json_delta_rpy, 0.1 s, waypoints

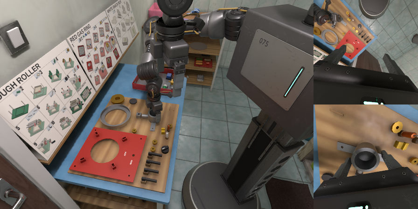R 401 -331 46, 0 0 -100, -5 100 0, 88. L 455 -47 487, 0 0 -100, 0 100 0, 110. Base. Camera 621 331 779, -24 -69 -69, -94 33 0

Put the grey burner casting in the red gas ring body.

{"right": {"position": {"x": 0.5, "y": -0.1, "z": -0.1}, "rotation": {"roll": 0.3, "pitch": 0.2, "yaw": -0.3}, "grip": 0.56}, "left": {"position": {"x": 0.0, "y": 0.2, "z": 0.0}}, "base": {"forward": 0.0, "left": 0.0, "turn_left": 0.1}}
